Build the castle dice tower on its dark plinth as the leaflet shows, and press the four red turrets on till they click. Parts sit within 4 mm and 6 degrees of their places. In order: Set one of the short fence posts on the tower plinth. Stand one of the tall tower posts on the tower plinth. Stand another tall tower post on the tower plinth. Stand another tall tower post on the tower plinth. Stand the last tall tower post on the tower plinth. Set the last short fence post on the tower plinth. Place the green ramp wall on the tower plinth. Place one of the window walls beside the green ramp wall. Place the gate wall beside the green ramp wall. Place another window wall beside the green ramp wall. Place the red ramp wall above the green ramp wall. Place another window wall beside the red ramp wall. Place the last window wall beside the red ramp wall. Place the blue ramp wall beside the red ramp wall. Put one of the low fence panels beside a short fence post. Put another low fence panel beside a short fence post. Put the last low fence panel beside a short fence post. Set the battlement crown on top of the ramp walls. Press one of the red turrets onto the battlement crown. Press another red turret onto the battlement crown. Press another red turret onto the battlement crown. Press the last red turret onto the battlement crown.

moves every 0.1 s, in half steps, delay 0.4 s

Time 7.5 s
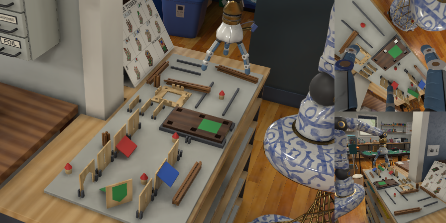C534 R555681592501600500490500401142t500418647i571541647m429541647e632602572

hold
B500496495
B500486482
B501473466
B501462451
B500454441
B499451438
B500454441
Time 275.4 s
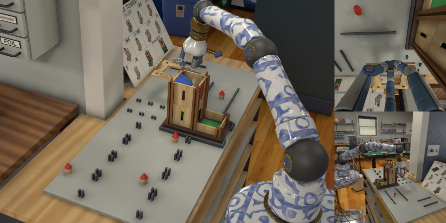C534 R528707624487599505419493442000t500494647i506503647m490507647e572648548

R520406437
R526426422499500502500e564390429
R529462408e575388410
R530498398
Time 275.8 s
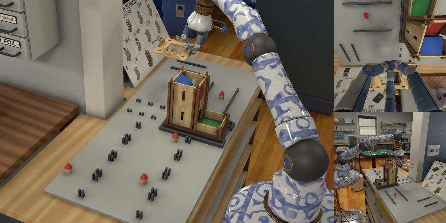C534 R529681619486599506419492442000t500494647i506503647m490507647e570644545

R530536398
R527564406
R522576427
R516570450
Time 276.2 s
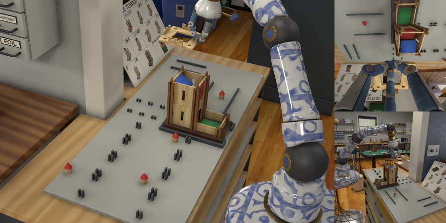C534 R534666604485599506419491442000t500494647i506503647m490507647e581623530

R509546474
R505520491
Ri467482470m531482474
Rt500521487i474485479m524485482
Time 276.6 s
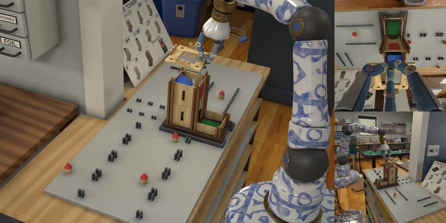C534 R540677585484599506419491442000t500494647i506503647m490507647e590609510

Rt500520488i475486480m523486483
hold
hold
R497500501497498497500
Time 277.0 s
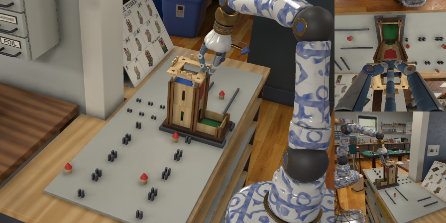C534 R541683581484599506419491442000t500495647i505503647m490507647e590608508

R497502503496496494500
R499510504496496494500
R500516500
R500512500
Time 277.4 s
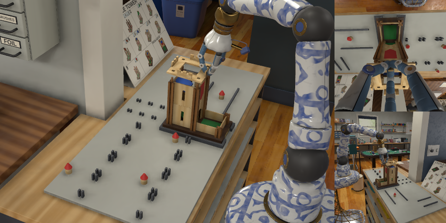C534 R541683581485599505419491442000t500494647i506503648m490507647e590608508

R500504500
R500500500
hold
hold
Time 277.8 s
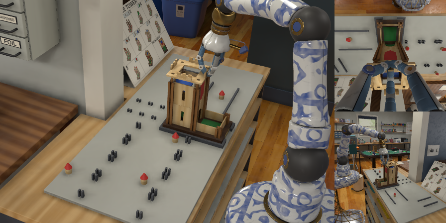C534 R541685582488599502420492440000t500494647i506503648m490507647e590609511

R500500500502502501500
R500502500
R500504500
R500508500
R500510500
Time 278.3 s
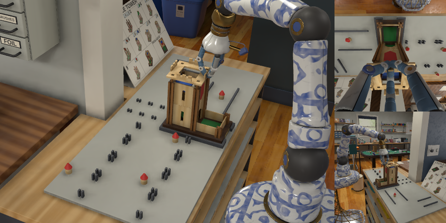C534 R541686582488599503420492440000t500494647i506503648m490507647e589609511

R500510500
R500510500
R500510500
R500506500
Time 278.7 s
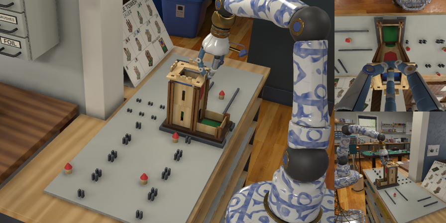C534 R541687582488599503420492441000t500494647i506503648m490507647e590609511

hold
hold
R500506500
R500512500
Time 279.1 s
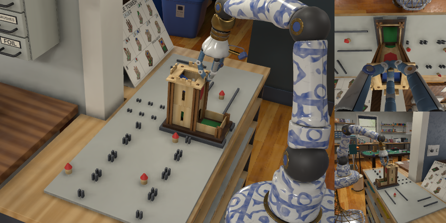C534 R541689582488599503420492441000t500494647i506503648m490507647e589609511

R500510500
hold
Rt500523485i472484476m526484479
Rt500525483i469483473m529482476
Rt500520487i474486480m524485482
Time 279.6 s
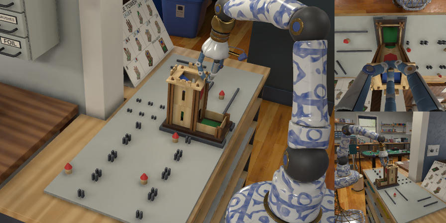C534 R541691582488599503420492441000t500494647i506503647m490507647e589610511

Rt500507496i491495494m509495495
R500502500t500499500i501500500m499500500
Rt500499500i501501500m499501500
Rt500498500i501501500m499501500
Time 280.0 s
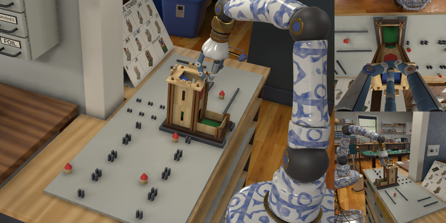C534 R541691582488599504420492441000t500494647i506503647m490507647e589610511

Rt500498500i501501500m499501500
Rt500493499i505503499m495502500
Rt500487499i510506499m490505500
Rt500489499i509506499m489506500
Rt500495500i506504500m489505500
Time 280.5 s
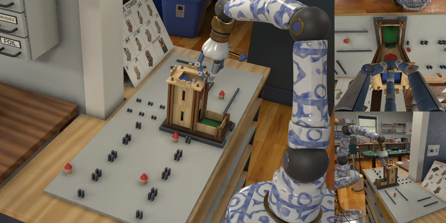C534 R541691582488599504420492441005t500492648i508504648m488508647e589610511

Ri502502500m497501500
R500494500t500497500i504503500m498501500
R499470496500502500500t500494500i506503500m499501500
R493448489500504500500i505503500m500501500
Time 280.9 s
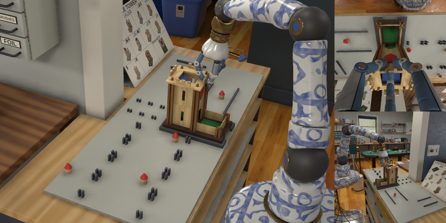C534 R541691582488599503420492441023t500481647i515508647m481512647e589610511

R463444472500510500500m501499500
R433454457497516501500
R411478447497520501500
R403502444497522501500
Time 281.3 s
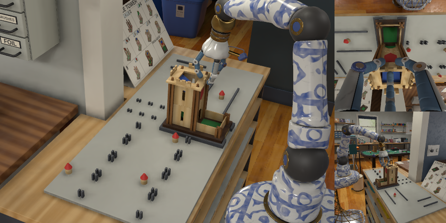C534 R541689581488599504419492441032t500477647i519511647m476514647e589609511

R399516443497526503500
R399524443497528503500
R403528444495528502500
R402530446496530505500
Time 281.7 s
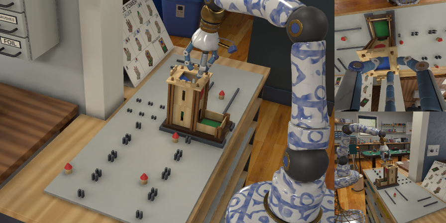C534 R529679574488599504414492450036t500474647i522513647m477513647e586608507

R402532446496532505500
R403536444496534505500
R403538444494534504500
R405540445494534504500
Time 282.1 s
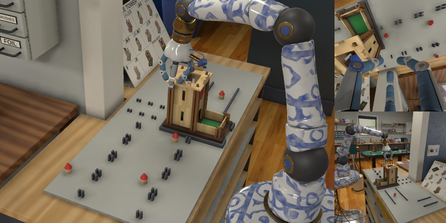C534 R508684562488599504406490468036t500474647i522513647m477513647e578610508

R407540445497534503500
R408542448497534503500e435536504
R406546447496534505500
R408548448496532505500
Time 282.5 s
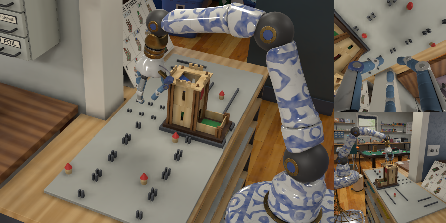C534 R487692550487599504401488492036t500474647i522513647m477513647e566614509

R411550447496530505500
R410552449496530505500
R413556452497528503500
R415562453497526503500
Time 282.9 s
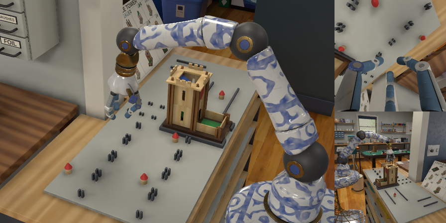C534 R468701539487599505402487517036t500474647i522513647m477513647e551622510

R418568456498524506500
R425570460498522506500
R445566470499516504500
R466558483499510502500
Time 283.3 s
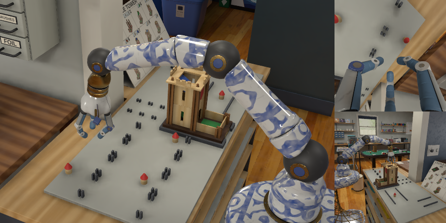C534 R449712528487599505409486538036t500474647i522513647m477513647e535634506

R485534495499506502500
hold
R500500500
hold
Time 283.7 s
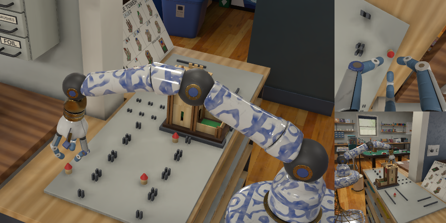C534 R434727519486599506416485552036t500474647i522513647m477513647e522651501

hold
R502518507
R502536511500498500500
R501542509
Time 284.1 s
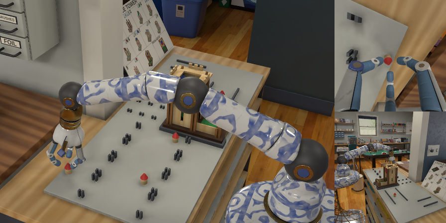C534 R432731518486599506417485554036t500474647i522513647m477513647e520655500

R501536503
R502520501
hold
R499502502
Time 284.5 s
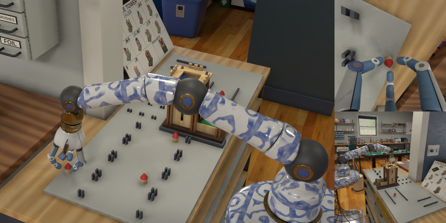C534 R432736519486599506417485553036t500474647i522513647m477513647e519657501

hold
hold
Rt500502500i497498500m502499500
R501504503t500505500i495497500m504498500
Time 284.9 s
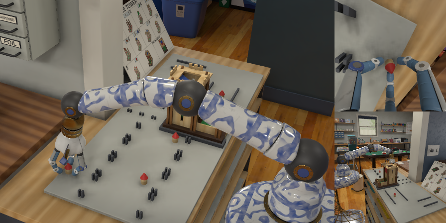C534 R432740519486599506417485553036t500475646i522513647m477513647e519658501

Rm504498500
Rt500505500i495497500m504498500
Rt500505500i495497500m504498500
Rt500505500i495497500m504498500
Rt500505500i495497500m504498500
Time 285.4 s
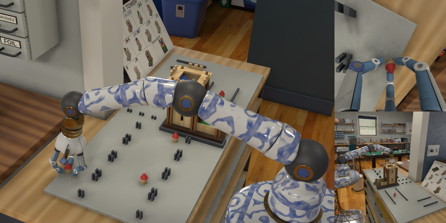C534 R432740519486599506417485553031t500476647i519511647m479512647e519659501

Rt500505500i495497500m504498500
R497502501t500501500i498499499m501499500
R497500501t500510495i486492492m513493493
R497490501t500520488i475486481m524486483
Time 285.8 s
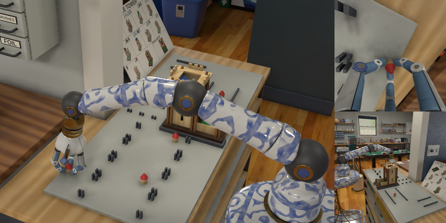C534 R432740520486599506417485553020t500481647i514508647m484509647e519659501

R500476500t500526484i469482474m531482475
R502458501
R502452501i471482476m530483477
R500468500
